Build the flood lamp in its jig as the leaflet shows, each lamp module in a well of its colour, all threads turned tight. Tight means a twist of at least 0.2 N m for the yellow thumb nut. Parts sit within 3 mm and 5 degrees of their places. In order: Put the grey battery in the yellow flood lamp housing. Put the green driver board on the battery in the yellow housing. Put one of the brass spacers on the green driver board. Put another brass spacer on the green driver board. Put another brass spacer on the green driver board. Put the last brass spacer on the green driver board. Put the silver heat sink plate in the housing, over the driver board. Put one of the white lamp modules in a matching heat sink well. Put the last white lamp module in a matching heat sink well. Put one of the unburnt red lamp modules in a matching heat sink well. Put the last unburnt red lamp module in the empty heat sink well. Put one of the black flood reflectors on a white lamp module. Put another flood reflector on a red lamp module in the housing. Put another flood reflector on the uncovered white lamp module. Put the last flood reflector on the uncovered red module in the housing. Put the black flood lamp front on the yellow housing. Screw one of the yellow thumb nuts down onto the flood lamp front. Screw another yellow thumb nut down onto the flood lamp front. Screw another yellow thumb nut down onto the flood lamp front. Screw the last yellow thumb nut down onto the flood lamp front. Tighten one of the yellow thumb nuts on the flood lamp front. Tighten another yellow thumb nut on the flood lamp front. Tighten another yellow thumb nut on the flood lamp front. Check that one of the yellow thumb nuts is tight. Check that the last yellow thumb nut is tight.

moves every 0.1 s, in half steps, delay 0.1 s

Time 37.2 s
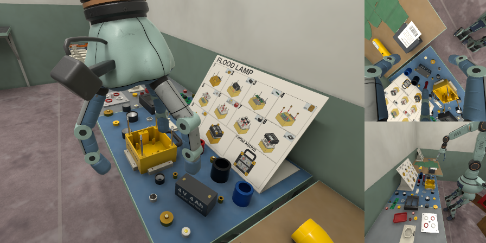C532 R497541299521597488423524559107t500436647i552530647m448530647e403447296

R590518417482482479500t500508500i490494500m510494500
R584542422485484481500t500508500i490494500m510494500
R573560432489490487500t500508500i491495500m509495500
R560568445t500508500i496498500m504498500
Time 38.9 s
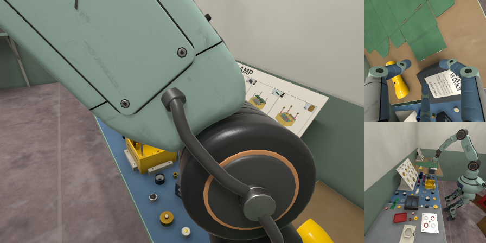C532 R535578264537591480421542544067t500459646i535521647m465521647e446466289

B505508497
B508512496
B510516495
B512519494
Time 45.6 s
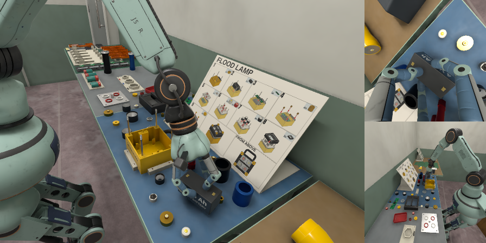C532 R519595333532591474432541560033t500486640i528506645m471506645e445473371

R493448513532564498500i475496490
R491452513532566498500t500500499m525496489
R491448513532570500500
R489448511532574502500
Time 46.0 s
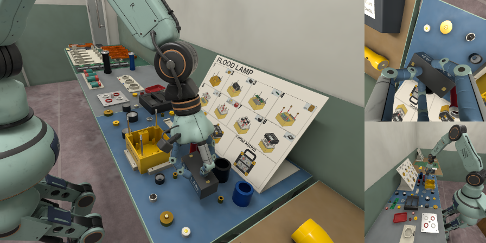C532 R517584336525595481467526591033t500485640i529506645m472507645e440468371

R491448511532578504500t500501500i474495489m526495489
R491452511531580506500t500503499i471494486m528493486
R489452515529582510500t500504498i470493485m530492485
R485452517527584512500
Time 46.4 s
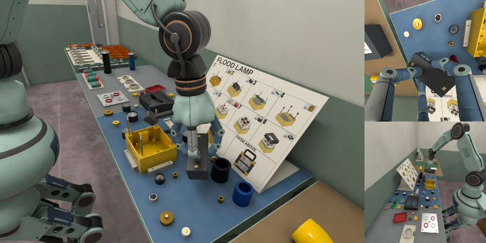C532 R515574339515599493524503597033t500485639i529506645m472507645e436466370

R481456519525586514500t500503499i471494486m529493486
R480462522523588516500t500501500
R478466526520588521500i471494487
R474470528518586523500i472494487m528494487
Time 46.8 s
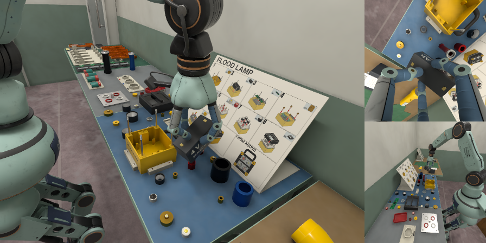C532 R510565344505600506579493561032t500487638i528506644m472506645e435465370

R472478532516584525500
R470484534512584527500t500500501i473495488m527494488
R468492534510580529500t500499501m527495488
R469498536508578531500
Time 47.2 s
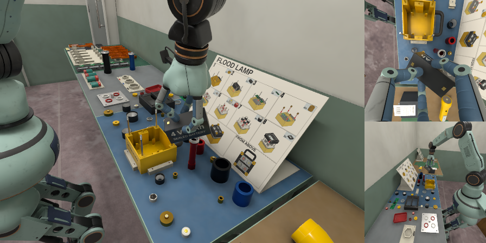C532 R504560351494598517600506501032t500487638i528506645m472506645e434464370

R468504534506574532500
R468508534504570532500i474495489m526495489
R468512534502568532500
R470514534500562532500
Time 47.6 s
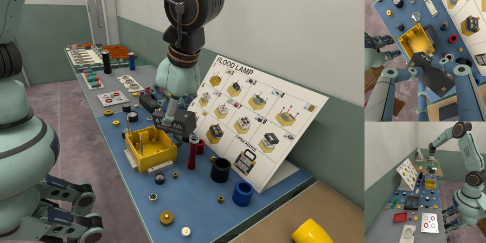C532 R497561359484594529580529448032t500487639i528506645m472506645e434464370

R469520536500548526500
R465528539499532518500
R457540547499516508500t500498501
R454550554
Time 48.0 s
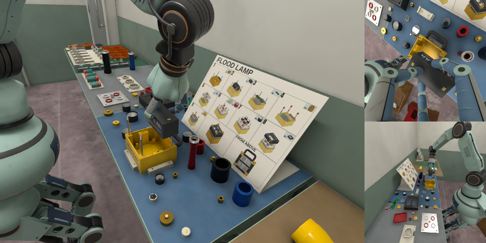C532 R490566368478591536549542424032t500486639i528506645m472506645e434464372

R459546545
R470536532t500499501
R483518517
Rt500501500m527495488
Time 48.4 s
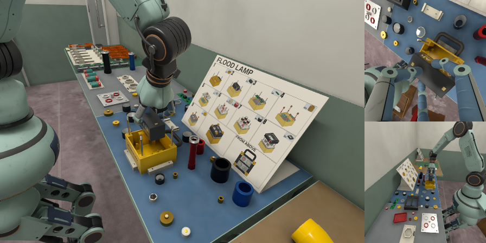C532 R481576378478591536547542423033t500485639i528506645m472506645e433462376

hold
R500498498m526495488
Rt500500501
hold
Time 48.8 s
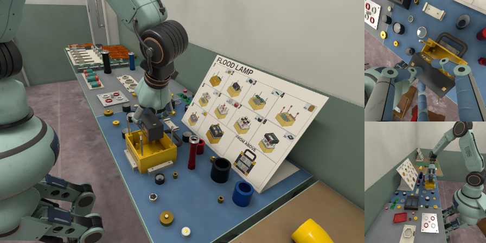C532 R481577378478591536547542423033t500486639i528506645m472506645e433462376

Rm526495489
Rt500499500
Ri475496490m525496490
Rt500498500i476497490m524496490
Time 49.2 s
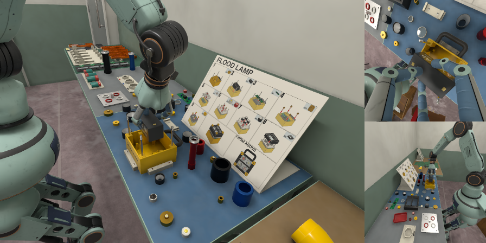C532 R481577378478591536547542423033t500486640i528506645m472506645e433462376

R500500500i476496490
R500518502500498502500t500499500i475496489m525495489
R500538502t500501500i474495488m527495488
R502540500t500502499i472494487m528494487
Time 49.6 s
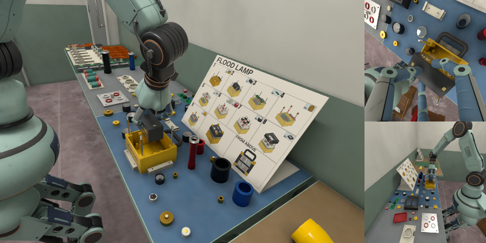C532 R481579379477591536548542423033t500485639i528506645m472506645e434463376

R502530500t500503499i471493486m529493486
R500520500
R498514500i472494487
R500512500t500501500m528494487
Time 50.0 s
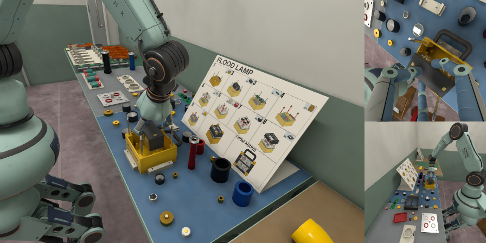C532 R481587379477590536548543423032t500486639i528506644m472506645e438467375

R500510500i473495488m527494488
R500506500t500499501
Rm526495488
Ri474495488
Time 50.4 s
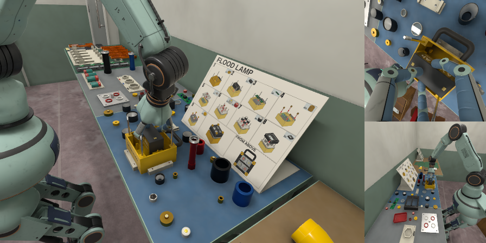C532 R481589379477590536548543423032t500487639i528506645m472506645e440468375

Ri474495489
hold
Rm526495489
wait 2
R500504498
R498512498500500498500t500498501i475496489m525495489
R498516500
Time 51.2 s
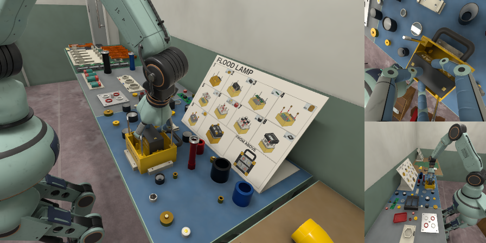C532 R481590379477590536548543423032t500486639i528506645m472506645e440468375

R498514500
R500510500i474496489m526495489
Rt500501500i474496489
hold
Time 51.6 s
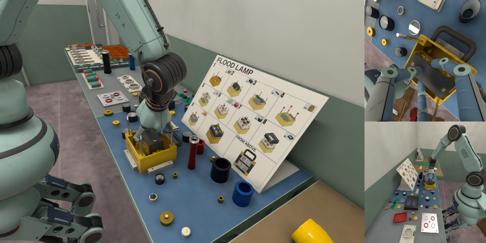C532 R481593379478591536548542423033t500485639i528506644m471506644e441469374

hold
R500504500502500502500
R500508500504500504500
R502512500
R502514500
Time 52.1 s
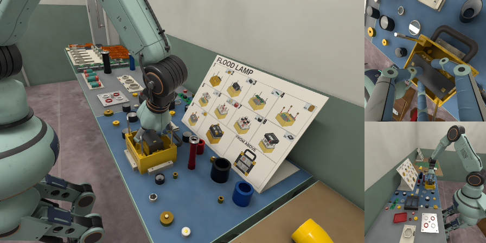C532 R481593379477590537548544424032t500486639i528506644m471506644e443471374

R500516500500498500500
R500518500
R500520500
R500518500
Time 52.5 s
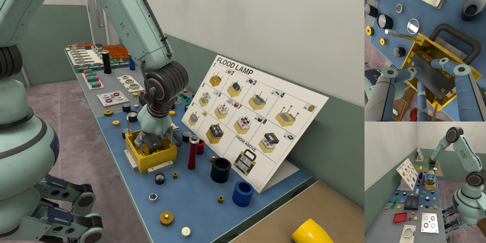C532 R481596379476589537548545424033t500485640i528506644m471505644e444473373

hold
hold
hold
R500504502t500498501i479493491m522493490
Rt500490504i489498497m512499496
